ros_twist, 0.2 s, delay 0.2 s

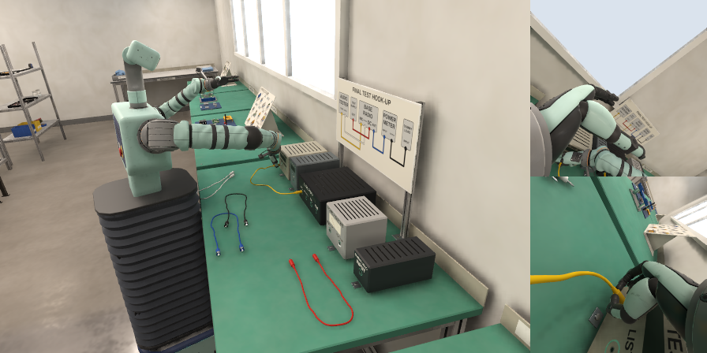R 598 6 889, 25 -6 -97, 23 97 0, 2, tips 15 28 91, 16 48 91, 6 38 52. L 467 196 1312, -2 -98 18, -100 2 3, 81, tips 13 10 103, 18 -89 104, 3 -89 105. Base. Camera -135 -1375 1553, 40 82 -42, 88 -46 -7

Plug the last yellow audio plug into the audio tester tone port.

right_twist: {linear: {x: 0.000, y: 0.000, z: 0.000}, angular: {x: 0.00, y: 0.00, z: 0.00}}
right_gripper: {position: 0.000}
right_thumb: {thumb_x: 0.000, thumb_y: 0.000, thumb_z: 0.000}
right_index: {index_x: -0.002, index_y: -0.002, index_z: -0.005}
right_middle: {middle_x: 0.000, middle_y: 0.000, middle_z: 0.000}
left_twist: {linear: {x: 0.000, y: 0.000, z: 0.000}, angular: {x: 0.00, y: 0.00, z: 0.00}}
left_gripper: {position: 0.081}
left_thumb: {thumb_x: 0.000, thumb_y: 0.000, thumb_z: 0.000}
left_index: {index_x: 0.000, index_y: 0.000, index_z: 0.000}
left_middle: {middle_x: 0.000, middle_y: 0.000, middle_z: 0.000}
cmd_vel: {linear: {x: 0.000, y: 0.000}, angular: {z: 0.00}}
